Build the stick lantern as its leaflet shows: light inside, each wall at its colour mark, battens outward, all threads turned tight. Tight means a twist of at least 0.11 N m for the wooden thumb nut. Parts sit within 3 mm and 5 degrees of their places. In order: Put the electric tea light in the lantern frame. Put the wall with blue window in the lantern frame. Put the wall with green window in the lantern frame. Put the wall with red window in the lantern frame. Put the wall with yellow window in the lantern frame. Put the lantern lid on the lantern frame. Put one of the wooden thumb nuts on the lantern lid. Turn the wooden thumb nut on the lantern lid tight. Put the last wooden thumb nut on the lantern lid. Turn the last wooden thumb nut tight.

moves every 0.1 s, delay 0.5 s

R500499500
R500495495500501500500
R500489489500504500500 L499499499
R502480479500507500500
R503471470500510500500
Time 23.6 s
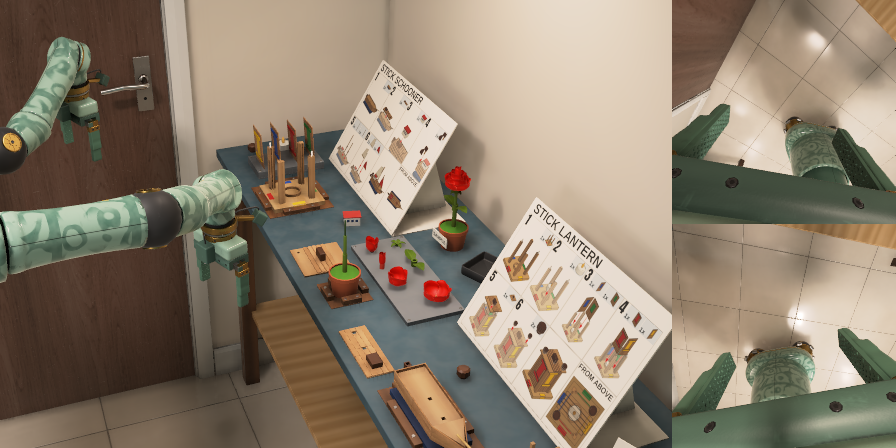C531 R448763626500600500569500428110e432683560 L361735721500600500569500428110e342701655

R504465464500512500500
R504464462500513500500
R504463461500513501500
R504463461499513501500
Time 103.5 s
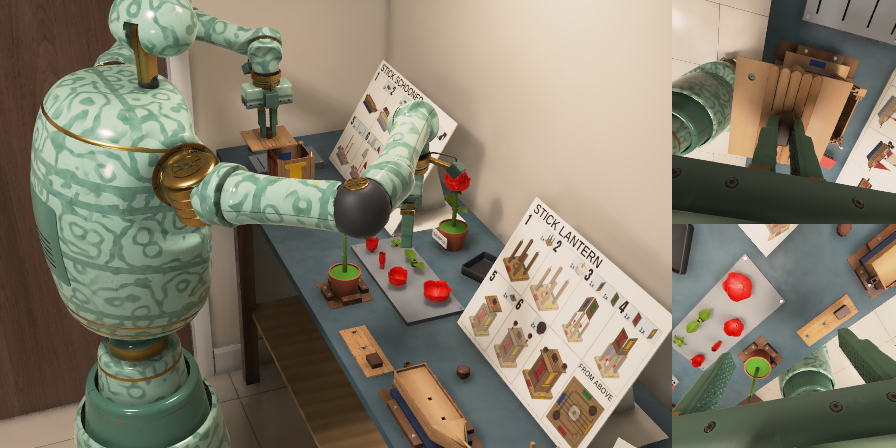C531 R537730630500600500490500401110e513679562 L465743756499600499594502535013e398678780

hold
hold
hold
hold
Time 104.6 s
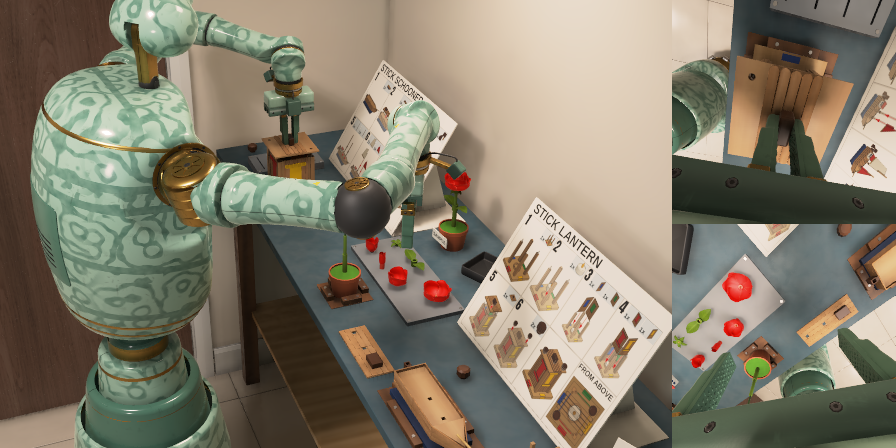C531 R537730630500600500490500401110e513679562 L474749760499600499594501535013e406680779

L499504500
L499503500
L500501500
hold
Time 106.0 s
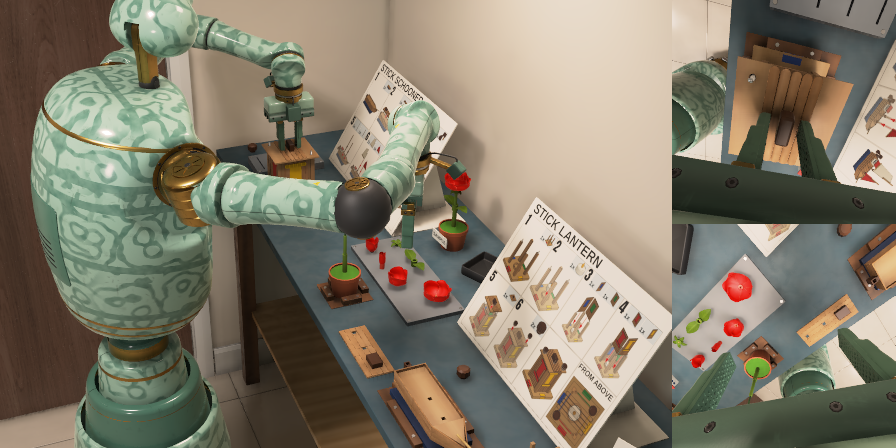C531 R537730630500600500490500401110e513679562 L474750760499600500594501535035e406680779

L479515545501496500500
L480519544501496500500
L480520543501496500503
L480522543500496500500
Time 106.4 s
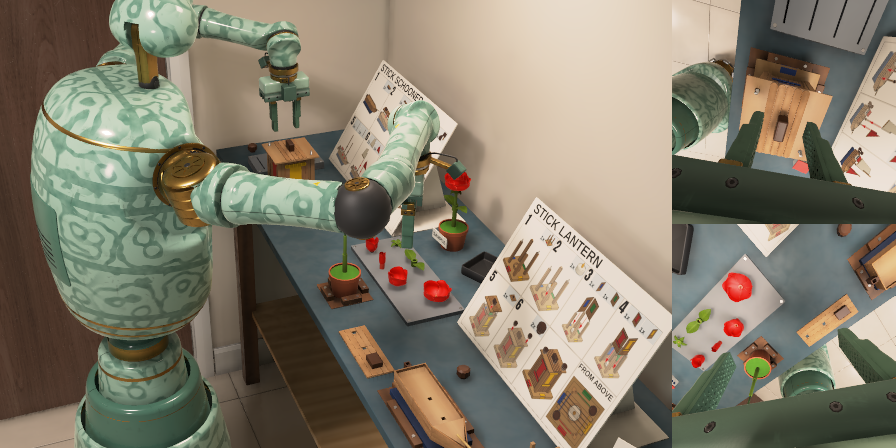C531 R537730630500600500490500401110e513679562 L469742770500600500593500538043e397678781

L481522543500497500500
L481523543501497500500
L481522542501496500500
L481522542501496500500
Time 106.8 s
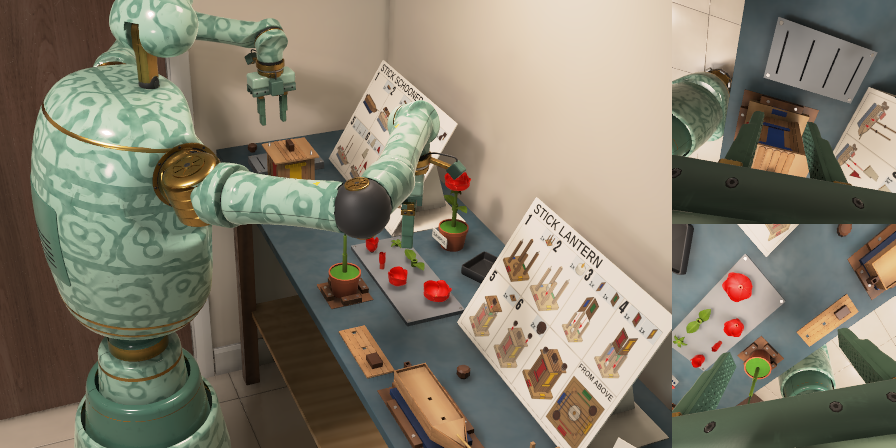C531 R537730630500600500490500401110e513679562 L461748789500600500590500543045e388683782

L482521539501497500500
L486517531501498500500
L491511521501498500500
L496504510
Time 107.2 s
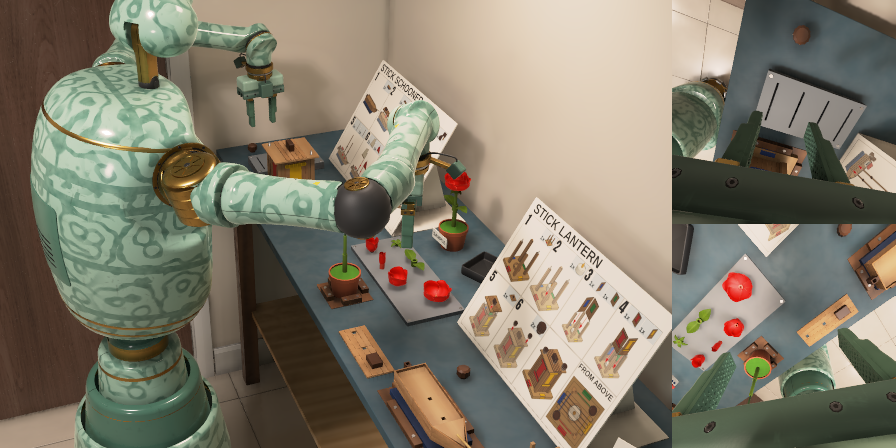C531 R537730630500600500490500401110e513679562 L452758807500600499588500547046e386687782

L498501503
hold
hold
hold
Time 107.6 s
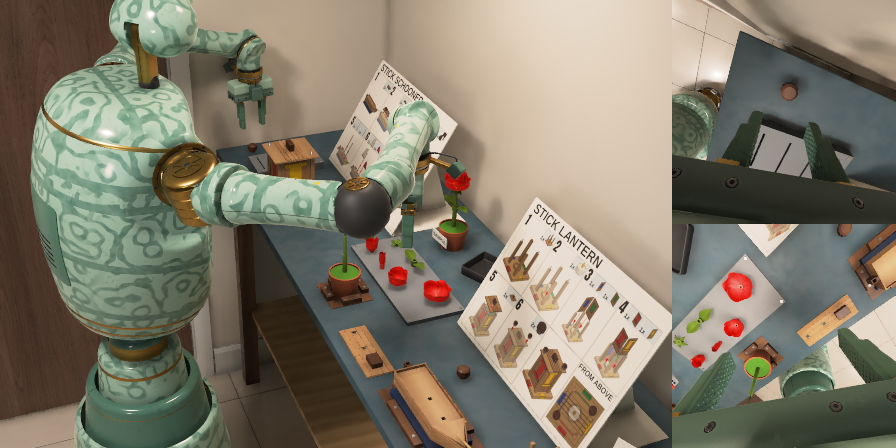C531 R537730630500600500490500401110e513679562 L445767822500600500586500551046e388691783

hold
L501499499
hold
hold
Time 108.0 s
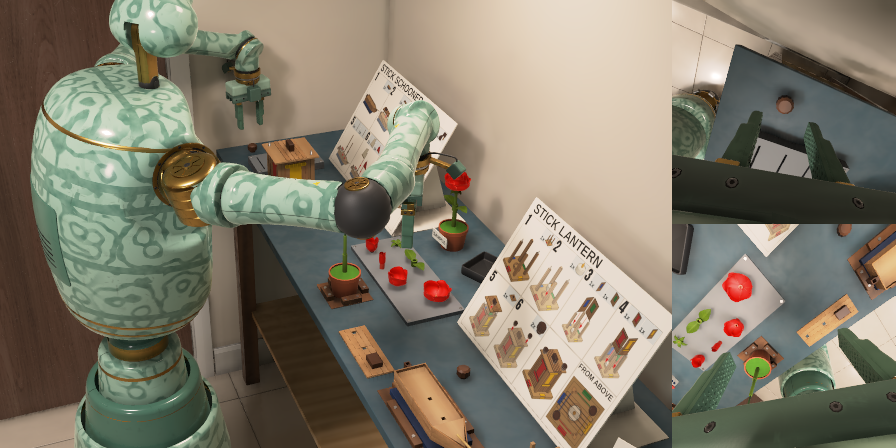C531 R537730630500600500490500401110e513679562 L445767824500600500586500551046e388691783

hold
L500507500
L500515499
L500524500
L501528500499500500500
L500526500
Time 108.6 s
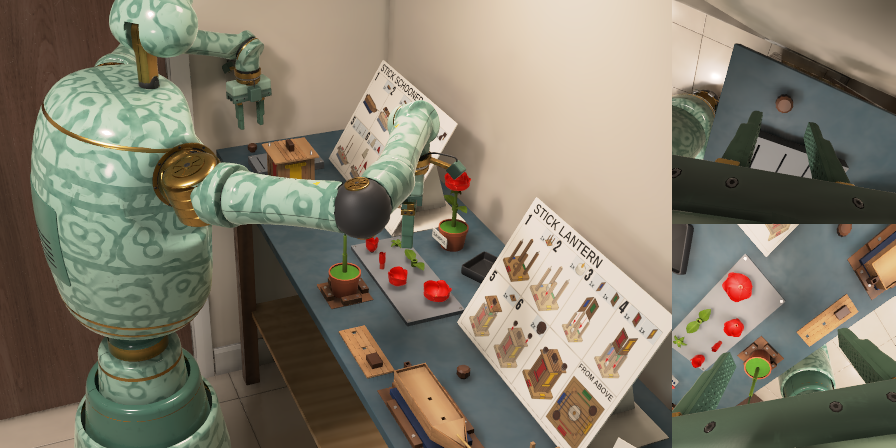C531 R537730630500600500490500401110e513679562 L445767823500600500586500551046e389691783

L500521500
L500515499
L500511499
L499506500
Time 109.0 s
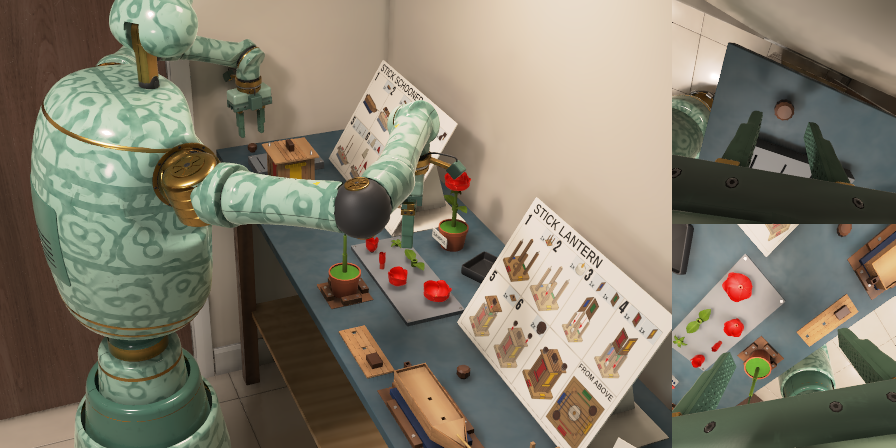C531 R537730630500600500490500401110e513679562 L445777823500600500586500551046e392696782

L500502500
L500500500
L500499500500500500460
L499499500500500500460e501496500
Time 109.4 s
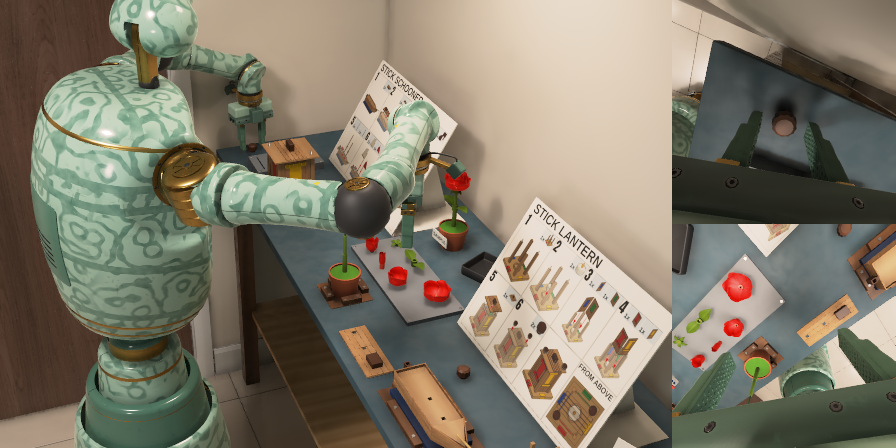C531 R537730630500600500490500401110e513679562 L445784823500600499586501551046e394699782

L500499500500500500461
hold
L499500499
hold
